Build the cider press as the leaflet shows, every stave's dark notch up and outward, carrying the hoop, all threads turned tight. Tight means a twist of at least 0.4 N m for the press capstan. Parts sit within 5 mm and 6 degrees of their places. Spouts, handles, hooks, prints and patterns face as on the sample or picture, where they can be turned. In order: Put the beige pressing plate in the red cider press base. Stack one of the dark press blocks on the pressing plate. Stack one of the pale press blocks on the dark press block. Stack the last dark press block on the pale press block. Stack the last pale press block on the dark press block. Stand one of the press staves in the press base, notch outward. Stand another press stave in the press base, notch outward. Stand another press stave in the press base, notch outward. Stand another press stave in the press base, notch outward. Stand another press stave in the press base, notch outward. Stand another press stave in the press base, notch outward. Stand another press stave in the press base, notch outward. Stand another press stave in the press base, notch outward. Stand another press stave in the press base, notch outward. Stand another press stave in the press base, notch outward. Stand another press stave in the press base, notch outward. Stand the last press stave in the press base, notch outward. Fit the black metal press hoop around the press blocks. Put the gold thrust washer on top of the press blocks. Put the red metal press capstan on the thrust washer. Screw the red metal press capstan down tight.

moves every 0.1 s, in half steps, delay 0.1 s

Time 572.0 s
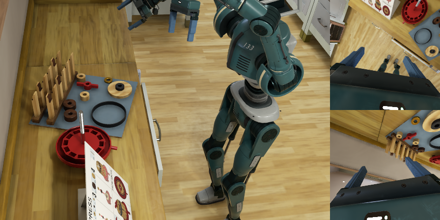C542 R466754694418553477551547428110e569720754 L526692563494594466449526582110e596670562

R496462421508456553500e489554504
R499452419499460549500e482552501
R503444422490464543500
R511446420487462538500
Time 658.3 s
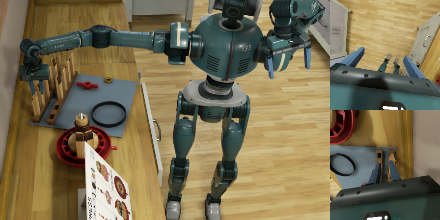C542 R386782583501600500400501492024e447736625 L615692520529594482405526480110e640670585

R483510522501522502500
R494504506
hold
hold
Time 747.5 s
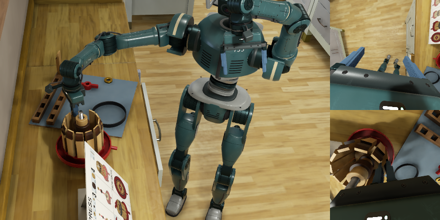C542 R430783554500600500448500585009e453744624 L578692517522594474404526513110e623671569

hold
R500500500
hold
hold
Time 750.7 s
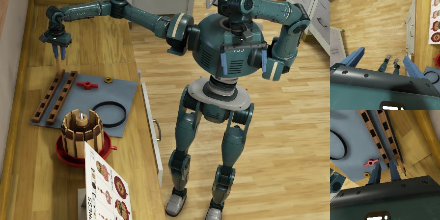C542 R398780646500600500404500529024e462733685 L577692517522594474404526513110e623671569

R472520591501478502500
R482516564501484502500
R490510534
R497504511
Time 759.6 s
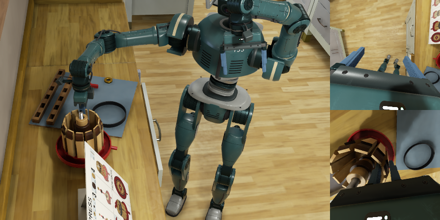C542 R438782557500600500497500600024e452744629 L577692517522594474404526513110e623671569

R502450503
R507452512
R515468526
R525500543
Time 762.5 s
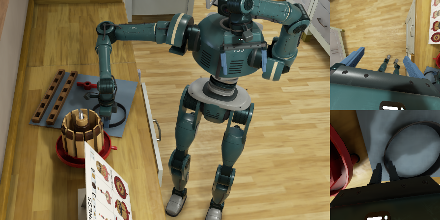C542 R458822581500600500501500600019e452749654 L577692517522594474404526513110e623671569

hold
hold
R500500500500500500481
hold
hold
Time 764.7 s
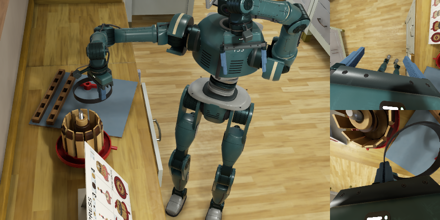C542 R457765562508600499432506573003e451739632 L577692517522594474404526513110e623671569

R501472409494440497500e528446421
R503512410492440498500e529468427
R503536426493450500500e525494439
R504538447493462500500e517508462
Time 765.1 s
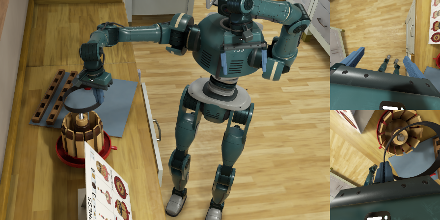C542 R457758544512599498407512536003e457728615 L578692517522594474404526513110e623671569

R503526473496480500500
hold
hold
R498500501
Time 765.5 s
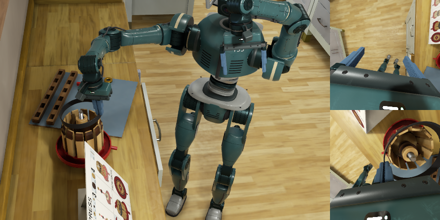C542 R458763536514599498403514518003e459729610 L577692517522594474404526513110e623670569

hold
hold
hold
R499514498501500506500
R499530494502500508500
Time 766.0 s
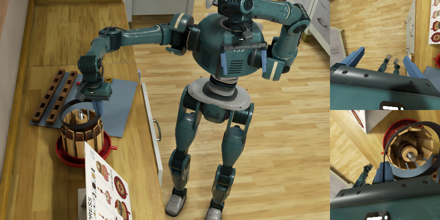C542 R457763536513599497403513519003e459729610 L577692517522594474404526513110e623671569

R500532496
R499526498499500503500
R498522501
R501520502
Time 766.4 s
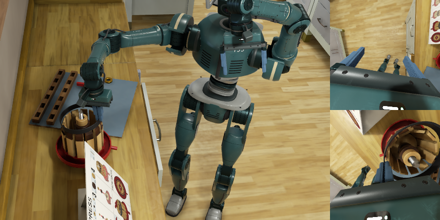C542 R457770536510599498402510518003e459731610 L577692517522594474404526513110e623671569

R500520500
R500518500
R500516500
R500512500
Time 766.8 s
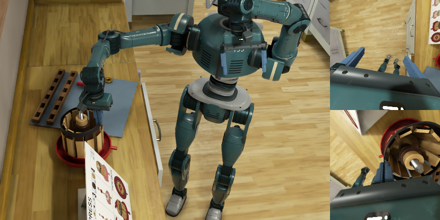C542 R457775536510599498402510518003e458733611 L577692517522594474404526513110e623671569

R500506500
hold
hold
R500500500500500500511
hold
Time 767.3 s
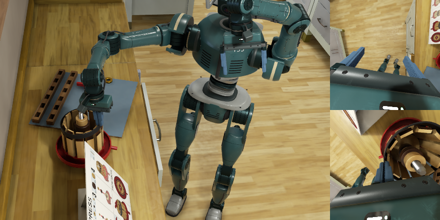C542 R457776536510599498402510519003e458734611 L577692517522594474404526513110e623671569

hold
hold
hold
hold
R501488502
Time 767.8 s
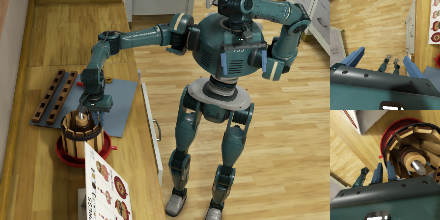C542 R457776535510599498402510519014e458734611 L577692517522594474404526513110e623670569

R500476504
R498466517
R493464536
R484476572501500502500
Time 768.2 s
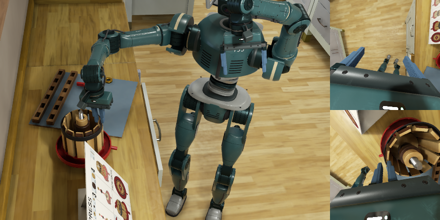C542 R457773536510599498402510519014e458733612 L577692517522594474404526513110e623671569

R473498601502500503540
R465522611501500502540
R461542608501500502540
R460558602502500503535
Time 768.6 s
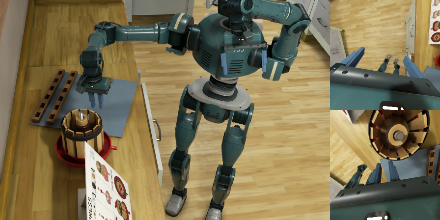C542 R452771556508600498402509519026e452734630 L577692517522594474404526513110e623671569

R458566594
R457572590501500502500
R460572583501500502500
R468558567501500502500
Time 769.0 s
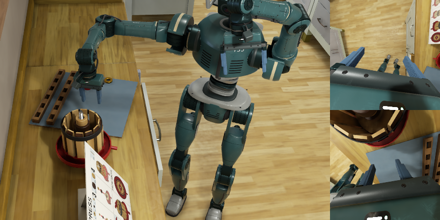C542 R443785577506600499402507519060e451738651 L578692517522594474404526513110e623671569

R477540548501500502500
R487520526
R496508509
hold
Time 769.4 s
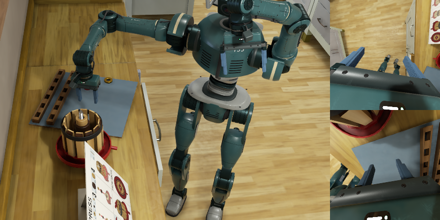C542 R438794588506600499402506519061e452739662 L577692517522594474404526513110e623671569

hold
hold
B504503494
B510509484
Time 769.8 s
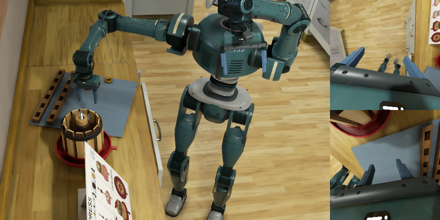C542 R438794588506600499402506519061e452739662 L577692517522594474404526513110e623671569

B517515473
B523521462
B529525453
B534528446
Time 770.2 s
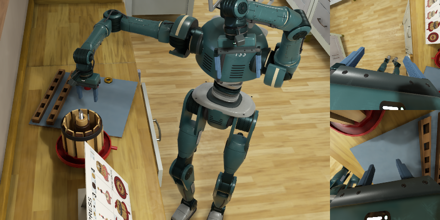C542 R438794592505600498404506528061e457739663 L570692508519594472406526522110e621670558

R499500498 B537531441
B539533438
B539533437
B539532437
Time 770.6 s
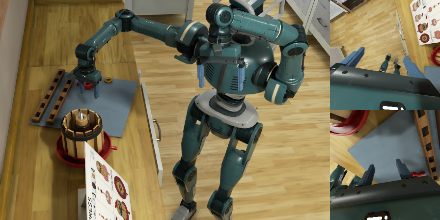C542 R439794599505600497411506544061e470739666 L554692493514594469411526539110e613671534

B537530440
B533528446
B528524454
B523520463
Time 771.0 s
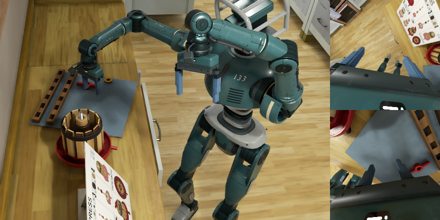C542 R440794605505600497420506559061e484739666 L535693481508594467419526553110e600671511

B517515473
B510509484
hold
hold
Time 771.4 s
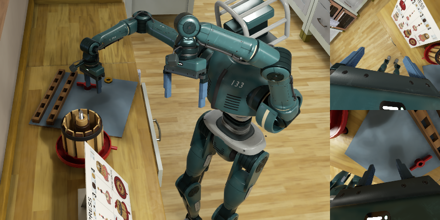C542 R441794608504600497424506565061e490739665 L527693477506594467423526559110e593671501

hold
hold
hold
R503508521
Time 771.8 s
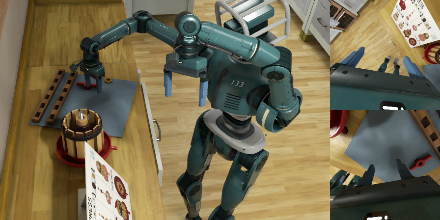C542 R441794608504600496424506565061e490739665 L528692478506594466423526559110e593670501

R509518548501500502500
R514528575
R517534592501500502500
R517538601503500501500
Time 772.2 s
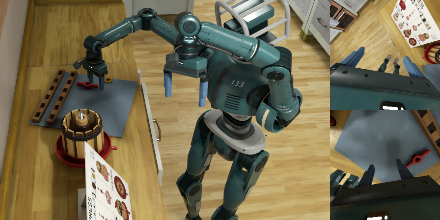C542 R443798620503600497424505565061e496738671 L528692478506594466423526559110e593671501

R517538606504500502500
R517538606
R519538605501500502500
R518538603501500502500e547494526
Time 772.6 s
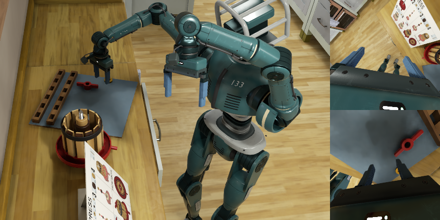C542 R447807642502600498424503565061e508735680 L528692477506594466423526559110e593671501

R517536597504500502500e543500522
R513530578e531496514
R510520557
R505510529
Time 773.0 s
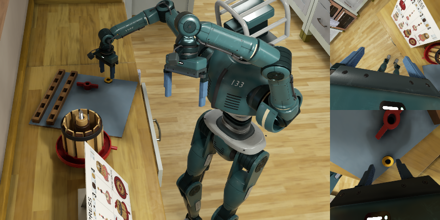C542 R450814661501600500424501565061e517734684 L528692478506594466423526559110e593670501

hold
hold
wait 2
R498508497
R499518494
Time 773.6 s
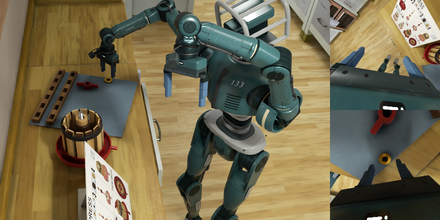C542 R451815663501600500424501565061e518734685 L528692477506594466423526559110e593671501

R498528497
R500532500
R500534500
R500530500
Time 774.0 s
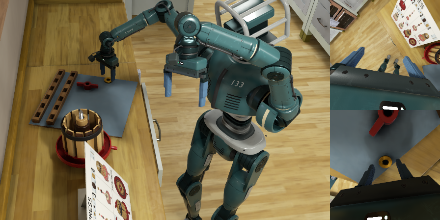C542 R451820663501600500424501565061e515734684 L528692477506594466423526559110e593671501

R500520500
R500510500
R500504500
hold
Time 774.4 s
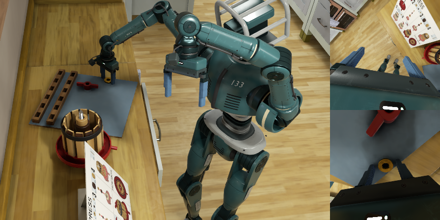C542 R451825663501600500424501565061e514734683 L528692477506594466423526559110e593671501

hold
R500500500501500502460
R500500500501500502460
R500500500500500500460
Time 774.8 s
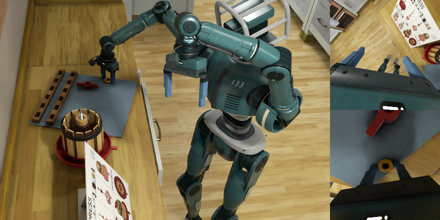C542 R451825663500600500424500565050e514734683 L528692477506594466423526559110e593671501

R500500500500500500460
R500500500500500500490
R500500500500500500490
R500500500500500500490
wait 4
R500488500
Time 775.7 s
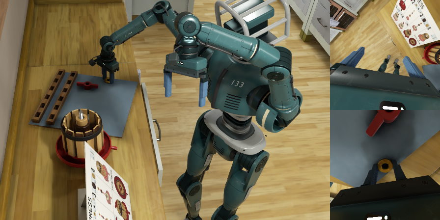C542 R451825663500600500424500565040e514734683 L528692477506594466423526559110e593671501

R499474498500502500500
R497458483500506500500
R493446465498510501500e506502503
R487442434500520500500e491508496
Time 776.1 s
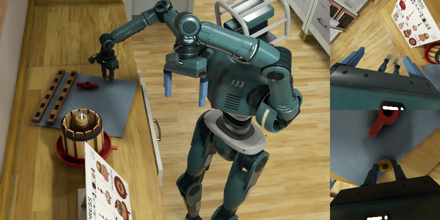C542 R450820661500600500425500567040e515734683 L528692478506594466423526559110e593671501

R481440404500528500500
R479442388500532500500
R480446387499534498500
R480446387497534499500
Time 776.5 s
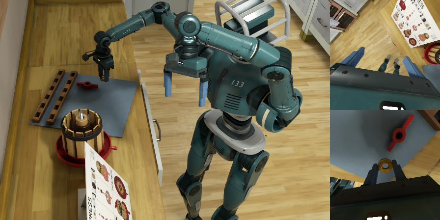C542 R447807643500600500439500579040e510735681 L528692478506594466423526559110e593670501

R479444385498534501500
R479446388500534500500
R478446386500534500500
R478446386500534500500
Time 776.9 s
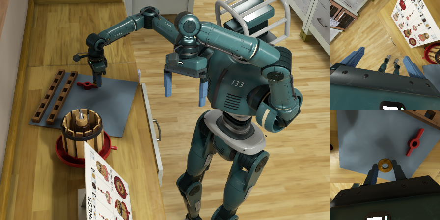C542 R443795619500600500460500592040e496738671 L528692478506594466423526559110e593670501

R479446385500532500500
R480446387498532501500e439494415 Le500500500
R480446387498534501500e445488409
R479444388500534500500e452482401
